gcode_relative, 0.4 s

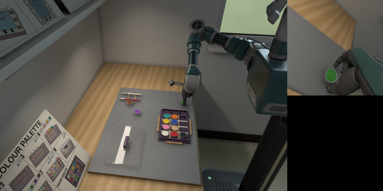R 363 -219 43, 0 -1 -100, 0 -100 1, 27, tips 15 17 124, 15 76 126, 6 44 74, -10 40 66, -21 39 60. Base. Camera 475 836 798, 10 -81 -57, -99 -13 1

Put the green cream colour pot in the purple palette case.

G91 G1 X0.0 Y-0.3 Z-5.7 A0.0 B0.0 C0.0 S17.1
M100 (thumb) 0.1 2.9 0.0
M100 (index) 0.1 -6.2 0.0
